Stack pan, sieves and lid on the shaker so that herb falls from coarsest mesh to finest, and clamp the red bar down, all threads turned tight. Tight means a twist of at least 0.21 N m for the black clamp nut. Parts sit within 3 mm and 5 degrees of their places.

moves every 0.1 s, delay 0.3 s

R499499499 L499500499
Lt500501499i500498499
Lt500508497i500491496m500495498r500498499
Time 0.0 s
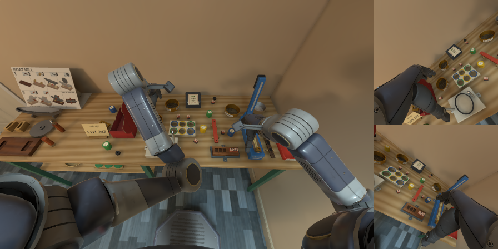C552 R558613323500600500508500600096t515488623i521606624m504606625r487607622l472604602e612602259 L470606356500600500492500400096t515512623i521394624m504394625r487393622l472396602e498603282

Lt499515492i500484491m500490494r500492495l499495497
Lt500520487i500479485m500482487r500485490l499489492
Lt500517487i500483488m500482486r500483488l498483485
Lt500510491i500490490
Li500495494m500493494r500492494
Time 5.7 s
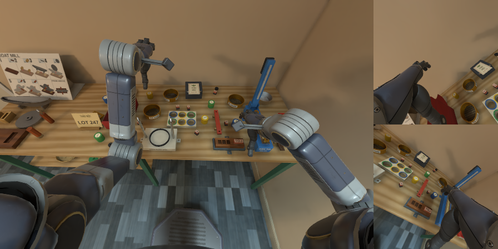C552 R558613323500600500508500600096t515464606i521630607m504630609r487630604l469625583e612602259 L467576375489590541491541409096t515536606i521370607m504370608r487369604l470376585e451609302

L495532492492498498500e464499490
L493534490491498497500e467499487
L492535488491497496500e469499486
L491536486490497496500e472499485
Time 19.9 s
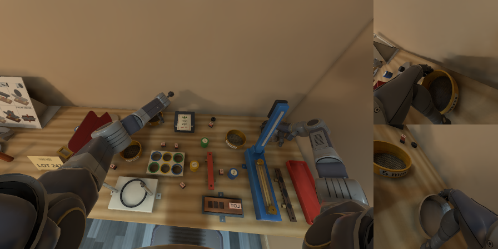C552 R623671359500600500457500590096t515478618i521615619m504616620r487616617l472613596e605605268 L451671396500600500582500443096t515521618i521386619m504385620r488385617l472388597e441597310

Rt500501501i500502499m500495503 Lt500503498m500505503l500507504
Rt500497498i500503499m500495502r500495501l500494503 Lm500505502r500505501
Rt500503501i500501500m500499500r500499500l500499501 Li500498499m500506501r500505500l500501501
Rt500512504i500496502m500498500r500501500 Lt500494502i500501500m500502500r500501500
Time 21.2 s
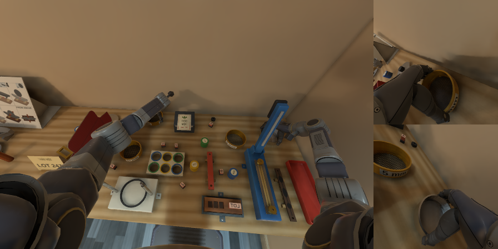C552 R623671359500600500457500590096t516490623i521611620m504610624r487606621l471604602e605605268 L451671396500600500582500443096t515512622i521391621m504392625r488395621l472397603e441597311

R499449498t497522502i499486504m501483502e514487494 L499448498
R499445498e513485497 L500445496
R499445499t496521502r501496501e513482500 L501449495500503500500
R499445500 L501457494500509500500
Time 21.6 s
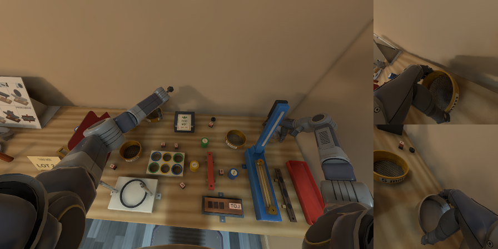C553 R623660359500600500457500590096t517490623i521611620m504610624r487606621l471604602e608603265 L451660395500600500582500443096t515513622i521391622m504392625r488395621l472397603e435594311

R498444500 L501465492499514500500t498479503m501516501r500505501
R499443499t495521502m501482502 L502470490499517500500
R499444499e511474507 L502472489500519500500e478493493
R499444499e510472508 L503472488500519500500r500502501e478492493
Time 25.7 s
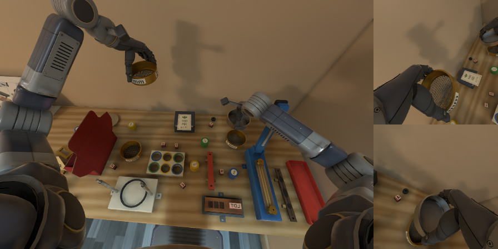C552 R565634361500600500532500595096t516489623i521611621m504610625r487606622l471604602e611590277 L461574369500600500443500418096t515513622i521390621m504391625r488395622l472397603e401568303

B460533557
Lr501505501 B455537564
B453538567
B454536565
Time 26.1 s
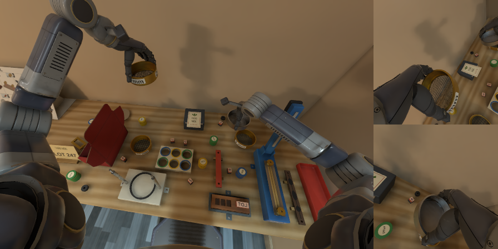C553 R564634359499600500533501594096t516489623i521611621m504610625r487606622l471604602e608590275 L460574368499600500443499418096t515513623i521390621m504391625r488395622l472397603e399568301

B459532559
B466527549
B475520536
B486511521
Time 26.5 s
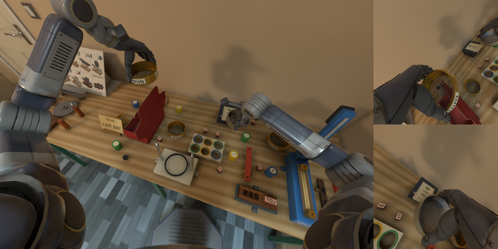C552 R566633360501600500533500594096t516489623i521611621m504610625r487606622l471604602e612590277 L461574369501600500443500418096t515513623i521390621m504391625r488395622l472397603e403568303

hold
hold
hold
hold
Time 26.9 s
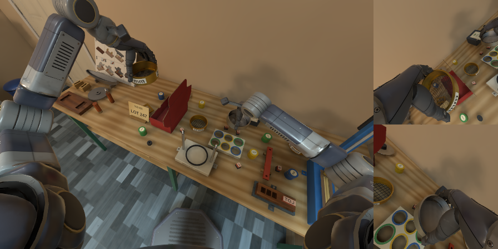C552 R567633361501600500533499594096t516489623i521611621m504610625r487606622l471604602e613590279 L462574370501600500443501418096t515513623i521390621m504391625r488395622l472397603e404568305

Rt496519502i499484504m502480502r502497501
hold
hold
hold
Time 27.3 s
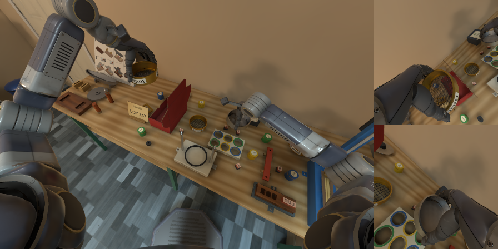C553 R565634360500600500533500594096t516489623i521611621m504610625r487606622l471604602e610590276 L461574369500600500443500418096t515513623i521390621m504391625r488395622l472397603e400568302

hold
hold
R494493494
R486487489
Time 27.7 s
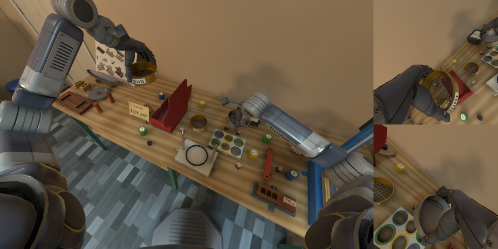C552 R566634361500600500533500594096t516489623i521611620m504610625r488606622l471604602e611590277 L461574369500600500443500418096t515513623i521390621m504391625r488395622l472397603e402568303

R476480484500500499500
R469474480
R465471478499500499500e489488522
R463469476e485486526 Lt497481502i500516504m501519502r500504501
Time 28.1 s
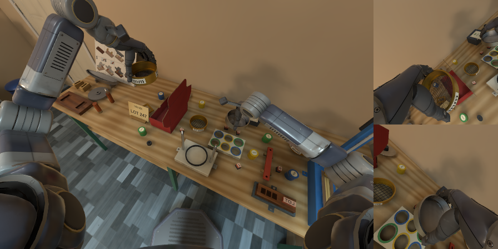C553 R563631359500600500533500594096t515489623i521611620m504610625r488606622l471604602e610590278 L461574369500600500443500418096t515513623i521390621m504391625r488395622l472397603e401568303

R461468475e480487528
R461468475499500500500e476486529
R462468475499500499500e476478530
R462469475499500499500e476463531
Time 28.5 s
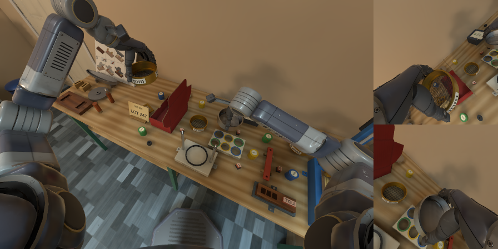C552 R548620350501600500533500594096t515489623i521611620m504610625r488606622l471604602e606586286 L461574369500600500443500418096t515513623i521390621m504391625r488395622l472397603e401568303

R461471475e474452530
R461477474498500499500e471450526
R464497476e470459520
R469521480e474471514
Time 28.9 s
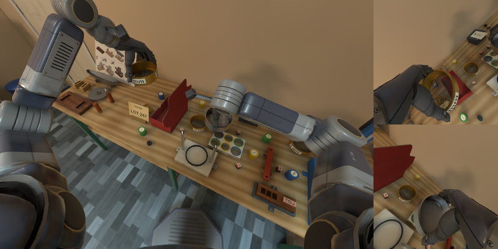C552 R531606339502600499534500594096t515489623i521611620m504610625r488606622l471604602e596576299 L461574369500600500443500418096t515512623i521390621m504391625r488394622l472397603e402568303

R482539488e484489507
R495548495e494509502 Le502499501
R501554498e497523500
R501553499e497526499
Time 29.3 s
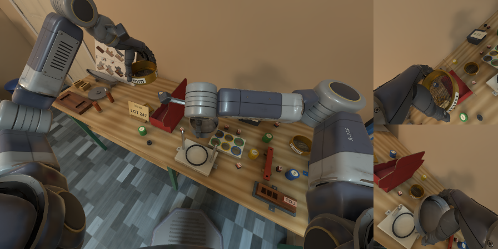C553 R516605330504600497534501594096t515489623i521611620m504610625r488606622l471604602e583557309 L461573369500600500443500418096t515512623i521390621m504391625r488394622l472397603e402567303

R501553499e496527498
R500552498e498529496
R501551498e496533494 Li499517505r500505501
R501546499
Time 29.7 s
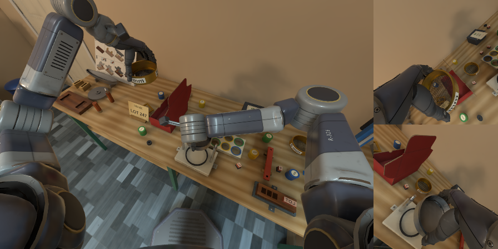C553 R514627329503600497534502594096t515489623i521611620m504610625r488606622l471604602e580564309 L461573369500600500443500418096t515512623i521390621m504391625r488394622l472397603e402568303

R501535499
R501523499
R501511499
hold
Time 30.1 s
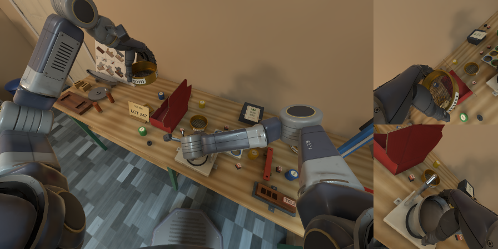C552 R514650329503600497533502594096t515489623i521611620m504610625r488606622l471604602e579578307 L461574369500600500443500418096t515512623i521390621m504391625r488395622l472397603e402568303

hold
hold
R501499499
Rt497519502i498483504m501481502r500497501
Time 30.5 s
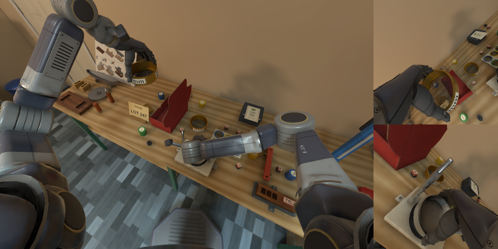C552 R514657329503600497533502594096t515489623i521611620m504610625r488606622l471604602e578582306 L461574369500600500443500418096t515512623i521390621m504391625r488395622l472397603e402568303

R502500499
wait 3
R500501497500500499500
R500504497
R500506497
R500506498
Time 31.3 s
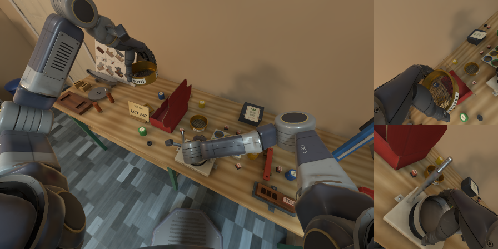C552 R514657329503600497533502594096t516489623i521611620m504610625r488606622l471604602e578582306 L461574369500600500443500418096t515512623i521390621m504391625r488395622l472397603e402568303

R500506499
R501506499e498501500
R501505499e498501500
R501504499e498501500
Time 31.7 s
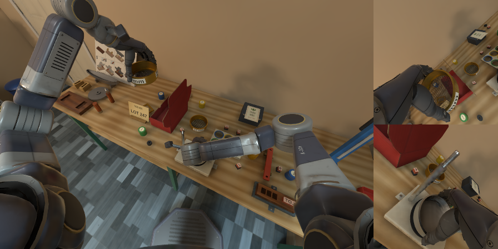C552 R514660328504600497534501594096t516489623i521611620m504610625r488606622l471604602e577583306 L461574369500600500443500418096t515512623i521390621m504391625r488395622l472397603e402568303

R500503499
hold
hold
hold
